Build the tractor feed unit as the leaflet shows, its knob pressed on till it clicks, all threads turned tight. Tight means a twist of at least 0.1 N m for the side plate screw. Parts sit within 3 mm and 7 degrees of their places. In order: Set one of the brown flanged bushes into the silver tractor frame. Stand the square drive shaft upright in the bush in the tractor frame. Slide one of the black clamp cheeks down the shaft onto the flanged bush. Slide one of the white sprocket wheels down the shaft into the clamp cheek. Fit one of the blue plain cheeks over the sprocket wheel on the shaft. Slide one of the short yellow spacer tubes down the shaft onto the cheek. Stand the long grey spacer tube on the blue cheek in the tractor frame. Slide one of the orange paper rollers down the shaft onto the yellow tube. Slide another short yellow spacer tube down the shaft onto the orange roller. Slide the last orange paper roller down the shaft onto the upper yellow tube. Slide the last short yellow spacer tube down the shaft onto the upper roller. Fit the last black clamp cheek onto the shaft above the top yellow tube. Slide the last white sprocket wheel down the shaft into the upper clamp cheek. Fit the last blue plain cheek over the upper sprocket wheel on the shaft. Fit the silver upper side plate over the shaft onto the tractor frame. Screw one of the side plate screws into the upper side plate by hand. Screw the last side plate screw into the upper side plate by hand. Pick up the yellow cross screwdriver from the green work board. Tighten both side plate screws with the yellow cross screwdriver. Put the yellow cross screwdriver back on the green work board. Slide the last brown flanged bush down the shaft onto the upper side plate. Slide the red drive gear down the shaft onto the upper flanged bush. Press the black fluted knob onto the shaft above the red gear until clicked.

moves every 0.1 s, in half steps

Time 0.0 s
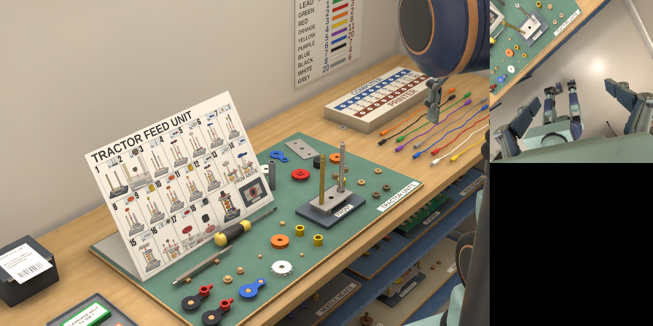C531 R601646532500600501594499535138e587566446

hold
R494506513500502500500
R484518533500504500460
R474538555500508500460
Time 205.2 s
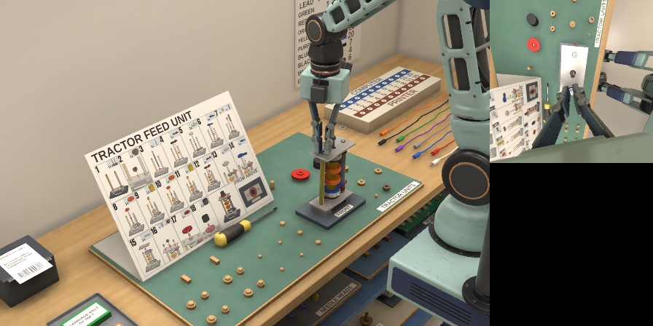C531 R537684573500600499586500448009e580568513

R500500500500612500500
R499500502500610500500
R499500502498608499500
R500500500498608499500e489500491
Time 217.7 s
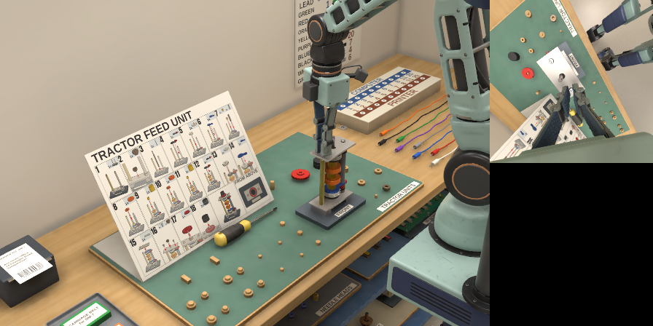C531 R537685573499600499537500407009e579568512

R500500500501612498500
R500500500500612500500
R500500500500598500500
R500500500500586500500
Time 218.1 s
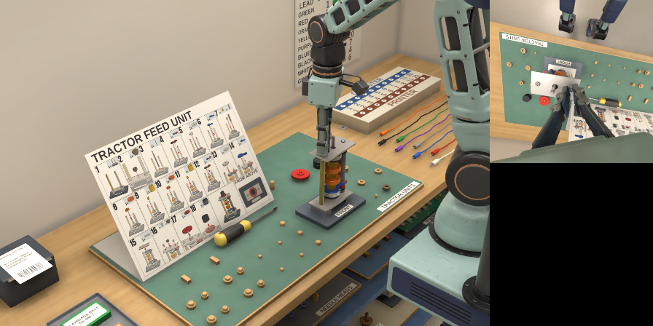C531 R537685573498600501461500408009e579568510

R500500500498580499500
R500500500498574499500
R500500500500546500500
hold
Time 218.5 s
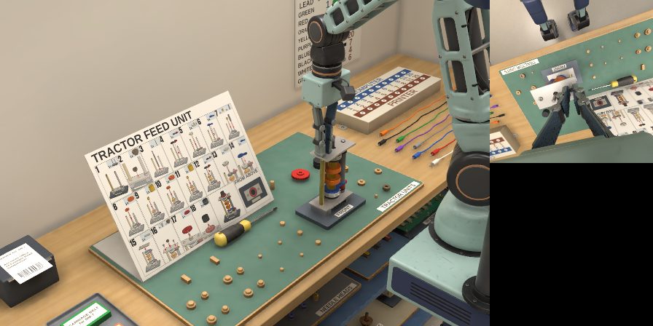C531 R537685573499600501426500433009e578568510

hold
hold
R500500500500500500510
R500500500500500500506
hold
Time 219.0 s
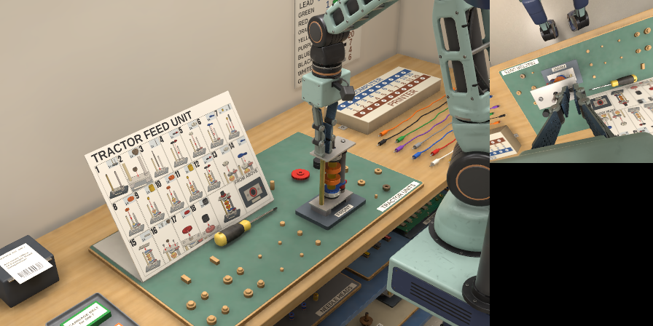C531 R537685573499600501426500433015e578568510

hold
R500502500500488500500
R499502502500470500500
R499502502500468500500
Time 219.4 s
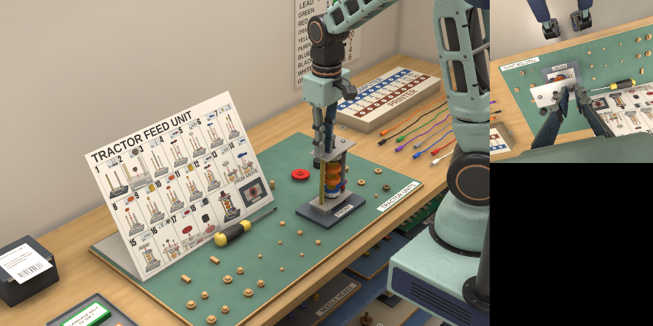C531 R537685573499600501433500426015e578568510

R499502502500484500500
hold
hold
R499502502500500500485
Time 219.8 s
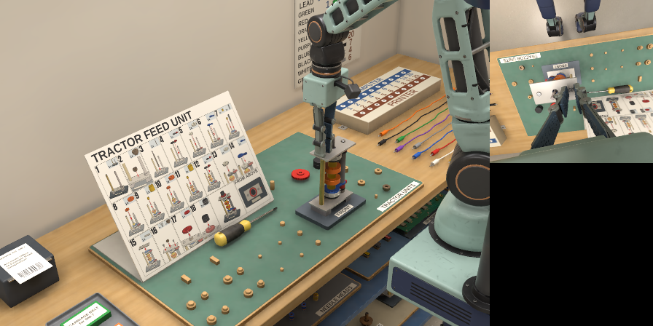C531 R537685573499600501439500421015e578568510

hold
hold
R500500500
hold
hold
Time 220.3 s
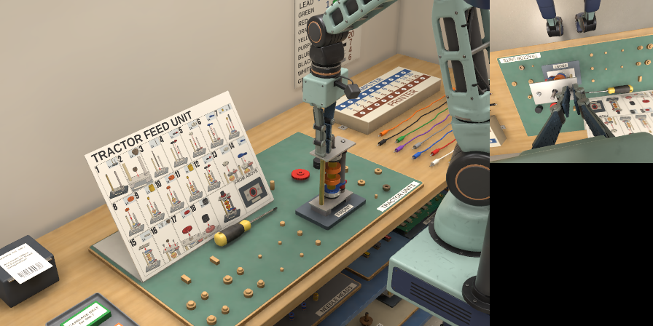C531 R537685573499600500439500421009e578568510

R500500500500504500500
R500500500500514500500
R500500500500522500500
R500500500500524500500
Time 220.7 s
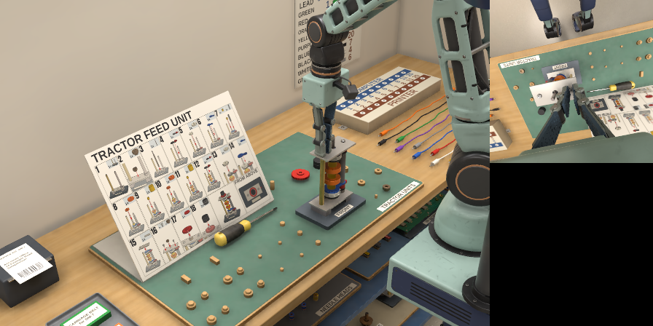C531 R537685573499600501432500427009e578568510

R500500500500522500500
R500500500500524500500
R500502500500524500500e477504483
R500502500500526500500e452510467
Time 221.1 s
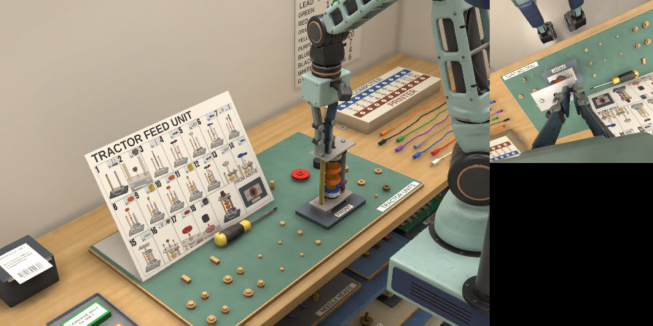C531 R537685573499600501420499440009e576569509

R500502500500530500500e437516457
R500502500500534500500e430520456
R500502500501536498500e424528453
R498502499501532498500e429530457
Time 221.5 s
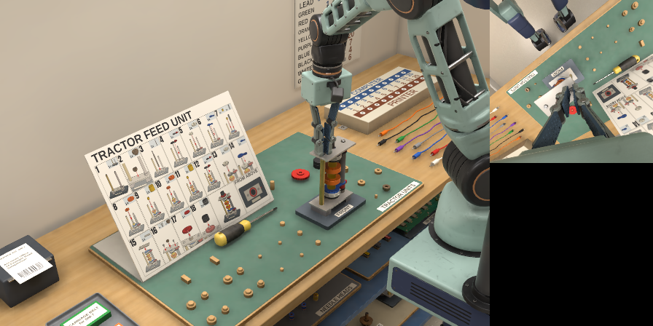C531 R537685573498600501408499461009e562573499

R498500499501518498500
hold
hold
R498502499500500500510
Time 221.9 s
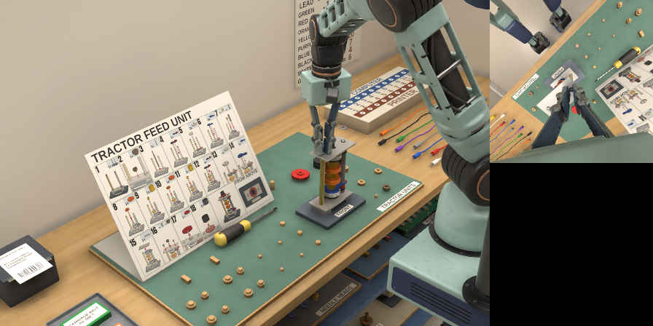C531 R537685573499600501405500469009e557575496

R498502499500500500506
R500502500
hold
hold
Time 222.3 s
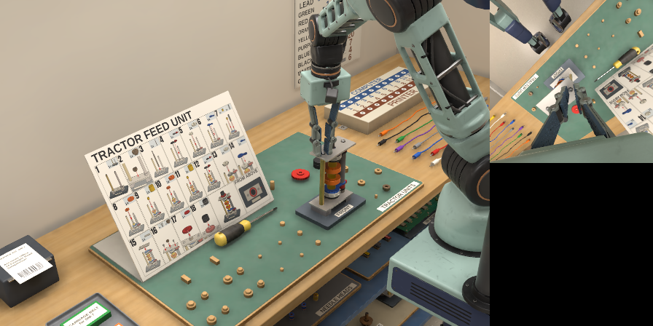C531 R537685573499600501405500469015e557575496

hold
R502476501e498502487
R500450500e498502477
R493450496500496500500e494504476
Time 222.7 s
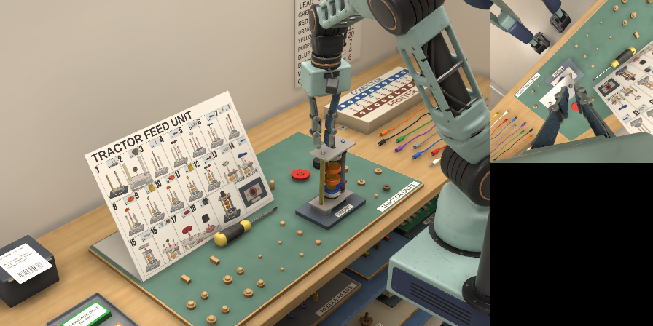C531 R537678573499600502405499469015e557575493

R482464493498488499524e481512479
R456490484497472497500e457526479
R431512473496452499500e440538481
R415530470494434498500e451532492
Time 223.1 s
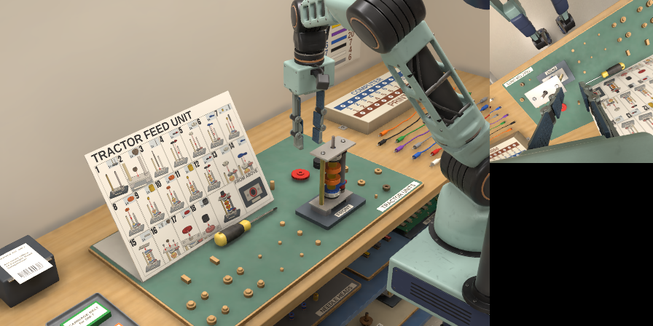C531 R525677569500600499417500444039e549580489

R408538466494420495500
R409542467494412495500
R411548466497406495500
R414552466497404495500e474520515
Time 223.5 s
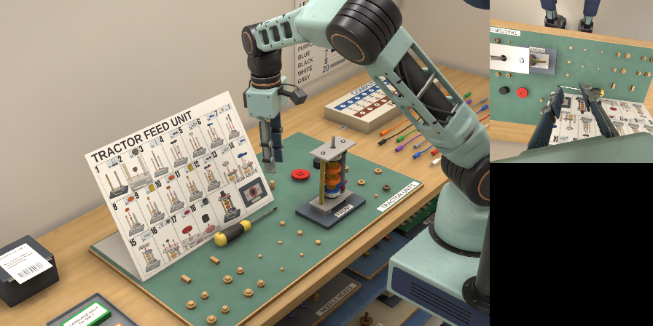C531 R506687562508600498470500404039e541586491

R418556470498406496500e470524511
R421562472500406494500e465532504
R426570473502410494500e463538500
R436578477503418497500e464538499
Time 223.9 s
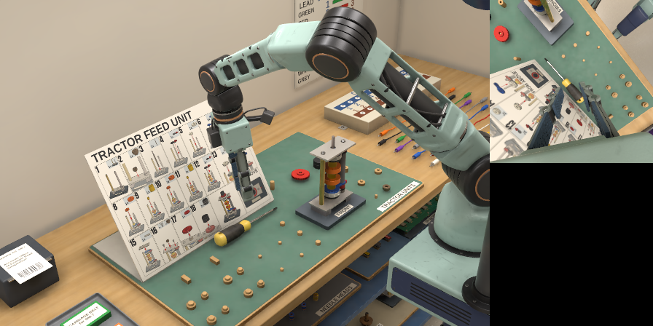C531 R488701555513599505539500408039e533593492

R447582481503426497500
R465572489501444498500
R482558493503464500500
R496530499502484501500
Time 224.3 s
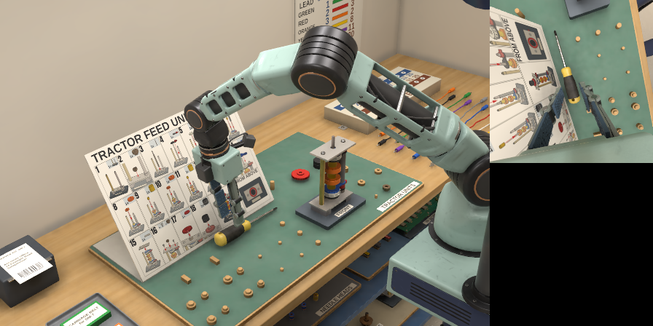C531 R482716553512599511570500428039e526600492

hold
hold
hold
R502500501500500500500
R499510502
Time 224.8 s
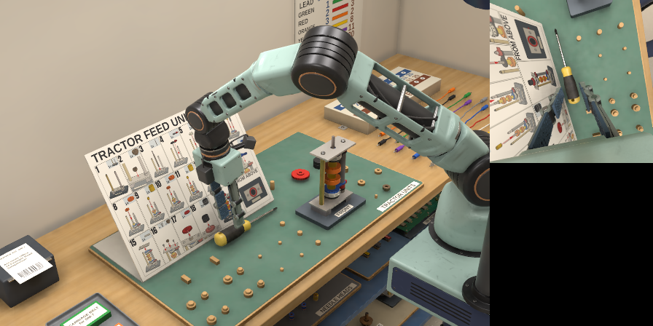C531 R482716553512599511570500429039e526600492

R496526499501498498500
R496538499504498498500
R498540499503500500500
R500534500
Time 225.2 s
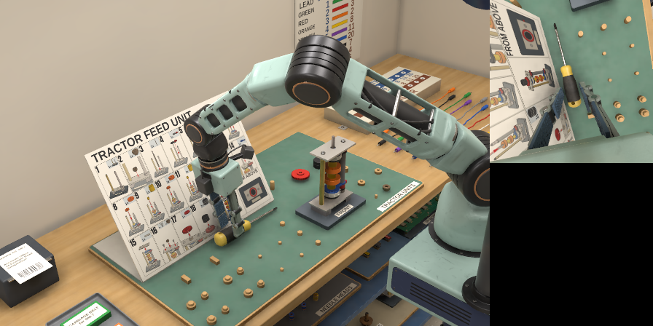C531 R481723553512598513571500429039e523605492

R502526501
R498514499
R498506499
hold
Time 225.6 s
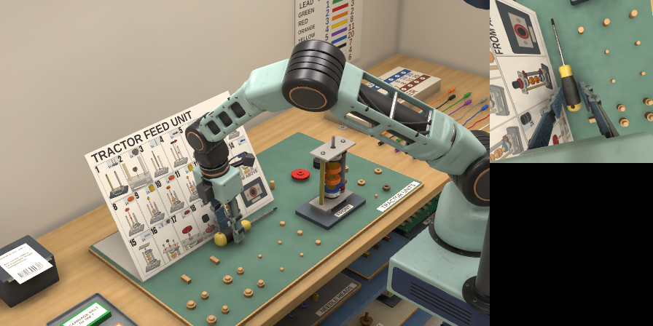C531 R481727553512598513571500429039e522606492

R500502500500500500461
R500500500
hold
hold
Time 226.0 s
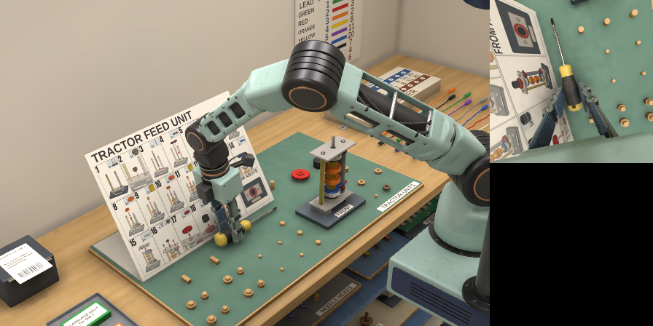C531 R481727553512598513571501429032e522606492

hold
hold
R499478502
R498454506499500502500
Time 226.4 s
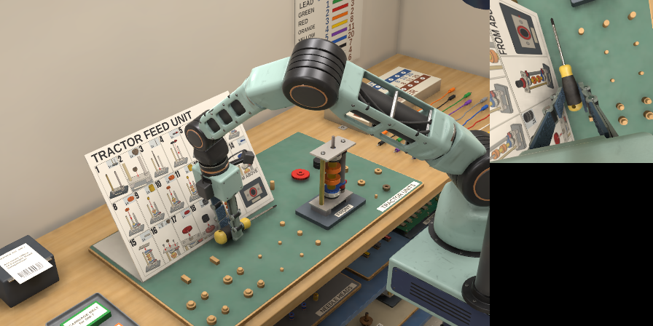C531 R481724553512598513571501429032e523606492

R494434519492500506500
R493424533485502514500
R505416544479502519500
R523410546476500522500
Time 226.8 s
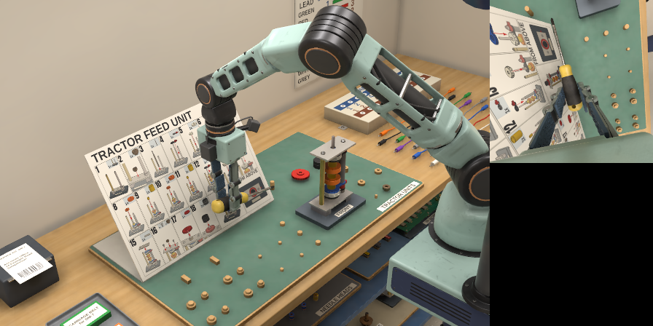C531 R482706561501600501570500429032e531595501

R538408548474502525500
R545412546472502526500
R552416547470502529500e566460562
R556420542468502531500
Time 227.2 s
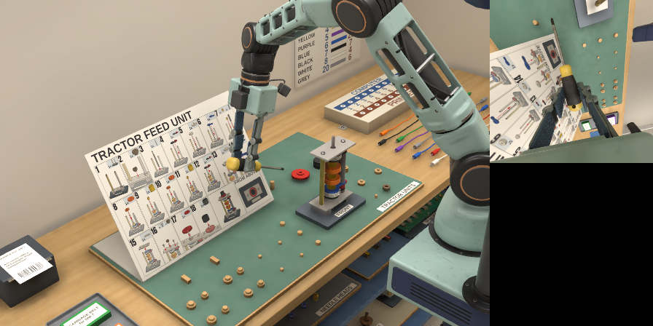C531 R492688571480596480569499428032e546584516

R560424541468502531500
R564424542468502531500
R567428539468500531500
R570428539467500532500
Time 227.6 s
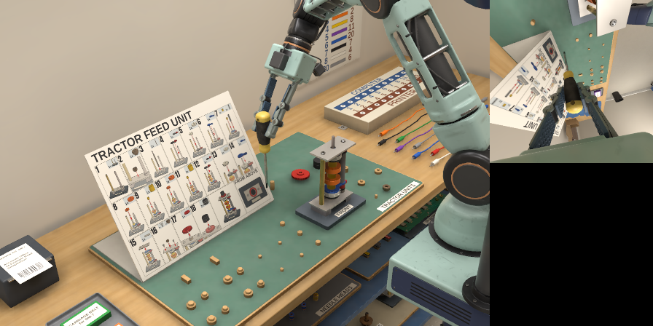C531 R507671579458581459569499427030e558581529

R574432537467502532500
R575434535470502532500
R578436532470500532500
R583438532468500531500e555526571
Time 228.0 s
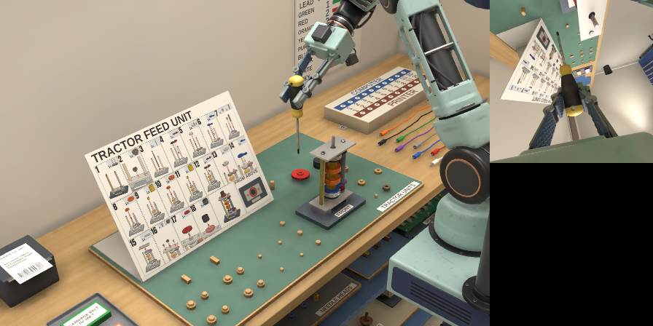C531 R523656587440557443568499427030e567584543

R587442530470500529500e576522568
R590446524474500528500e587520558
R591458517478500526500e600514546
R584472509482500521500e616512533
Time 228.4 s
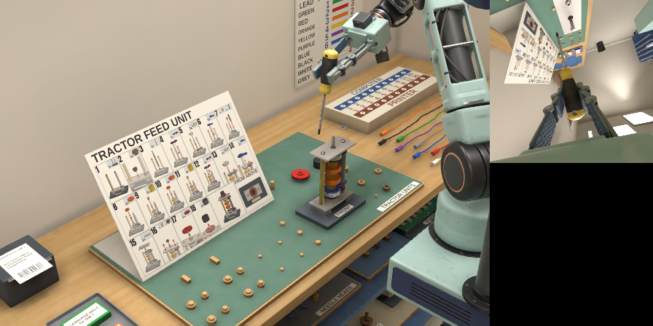C531 R543646591431533435569499427030e586588555

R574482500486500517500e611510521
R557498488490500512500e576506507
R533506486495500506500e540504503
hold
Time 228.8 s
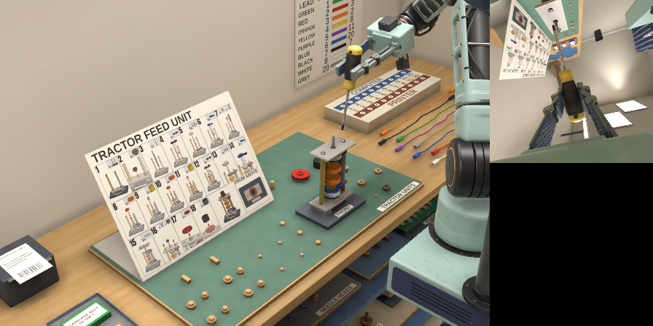C531 R553646589429523433568500427030e604589558

R501500498500500500500
hold
R500500500
R497504497503496497500
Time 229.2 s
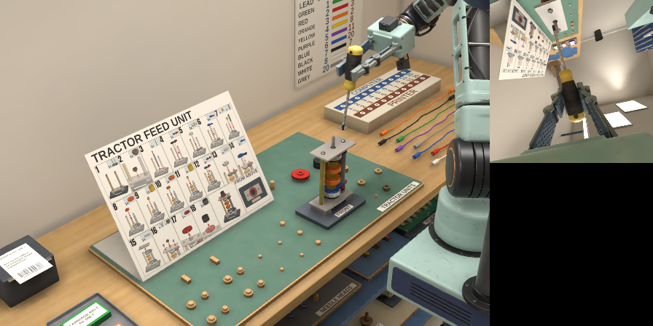C531 R553646589429523433569500427030e604589558

R492510494505488494500e503504505
R488514490508484491500e509506505
R491514489508484491500e507504504
R489514488508484491500e497502503
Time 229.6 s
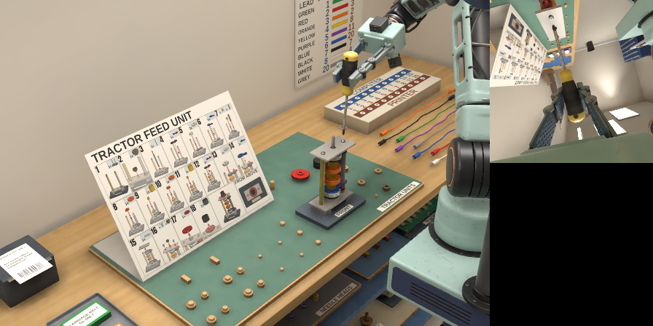C531 R551649587439531427577499436030e605590559

R489514488509486492500e489500501
R491510492507490495500
R497502497503496497500
hold
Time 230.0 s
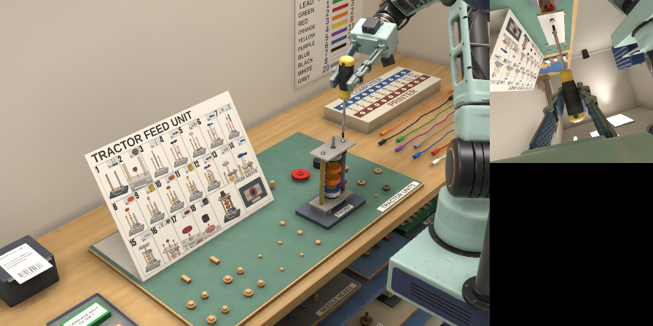C531 R550650586445536425580498440030e603590559

R503500500500500500500
hold
R500504500500496500500
R500508500500492500500
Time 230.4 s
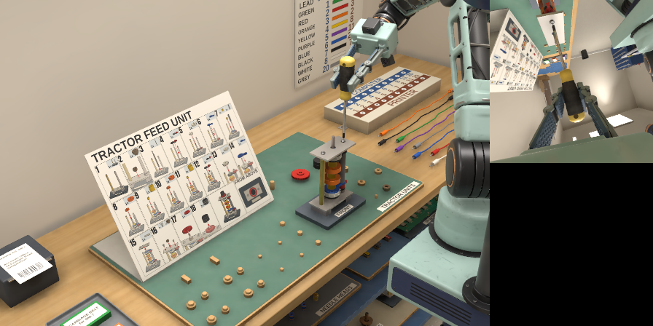C531 R550651586447536424581498442030e602591559

R500510500
R500508500500496500500
R500506500500502500500
R499504502500508500500
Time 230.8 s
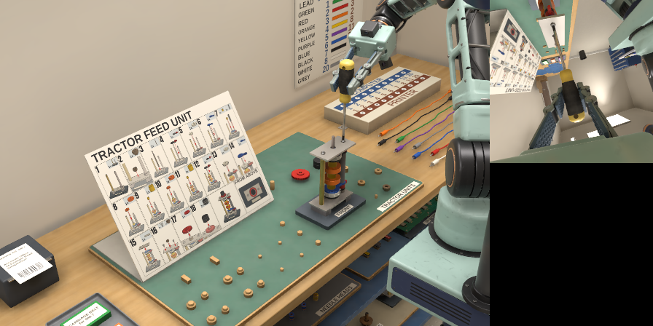C531 R550652586447536423582498443030e602592561

R500502500500512500500
R500502500501516498500
R499502502501520498500
R499502502500526500500
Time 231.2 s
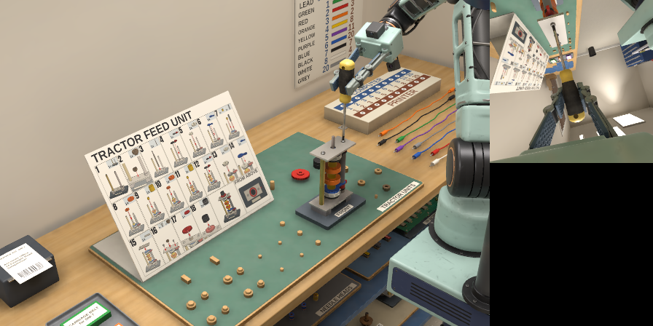C531 R550652586437536431573498432030e604589557

R499502502500528500500
R499502502501528498500
R499502502500528497500
R500502503500528497500
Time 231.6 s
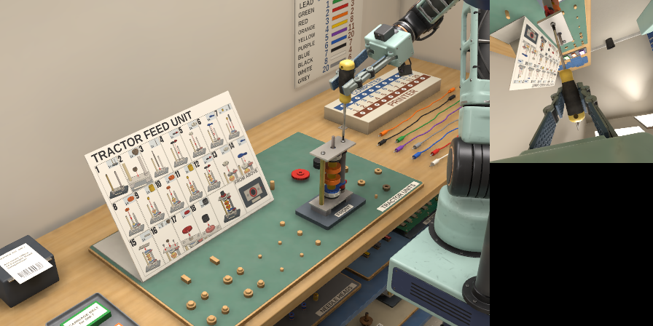C531 R549652586424536446557499418030e606583550

R500502503498528499500
R500502503500530497500
R499502502500528497500
R499502502500530497500
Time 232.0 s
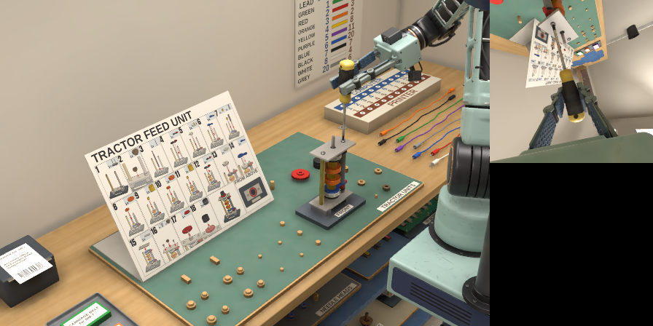C531 R549652586414536463539499408030e607577541

R500502503498530499500
R502502501498530499500
R502502501500522497500
hold
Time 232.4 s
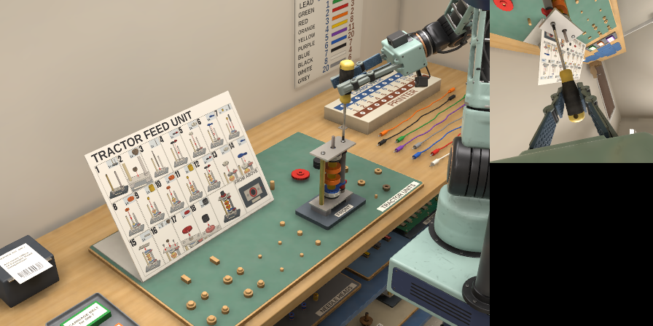C531 R549652586409536479523499403030e607573533

hold
R502502501498496499500
R500502500498492499500
R500498500
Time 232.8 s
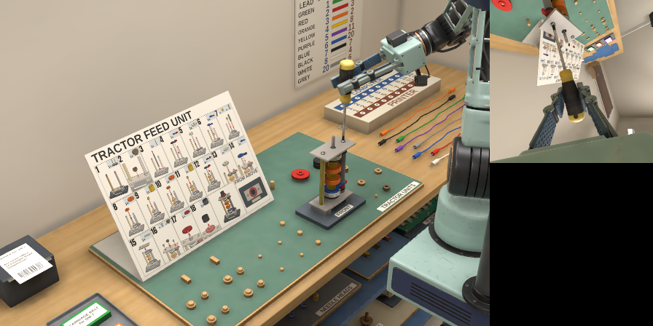C531 R549652586410536475526498403030e607574534

R500494500
R501488498501504498500
R501484498500508500500
R498484499500506500500
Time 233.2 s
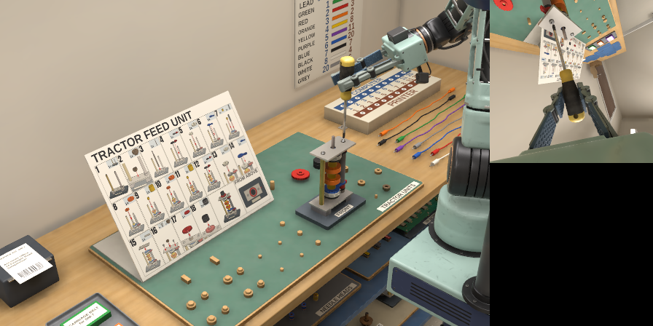C531 R550650586409536479522498402030e606572531

R499488502
hold
R500498500
hold
hold
